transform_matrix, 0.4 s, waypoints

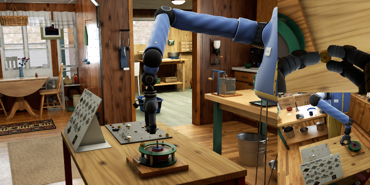R 758 -32 955, -2 1 -100, -9 -100 0, 10, tips 0 -17 158, 15 15 160, -15 16 160. Base. Camera 1014 1394 1396, -13 -98 -17, -99 14 -3
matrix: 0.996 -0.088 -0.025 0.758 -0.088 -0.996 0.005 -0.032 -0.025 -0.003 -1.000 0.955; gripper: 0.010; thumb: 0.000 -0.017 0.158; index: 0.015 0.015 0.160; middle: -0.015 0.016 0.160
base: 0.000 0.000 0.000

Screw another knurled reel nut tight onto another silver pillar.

matrix: 0.833 0.552 -0.036 0.777 0.552 -0.833 0.018 0.079 -0.020 -0.035 -0.999 0.974; gripper: 0.006; thumb: 0.000 -0.015 0.157; index: 0.015 0.013 0.159; middle: -0.015 0.014 0.160
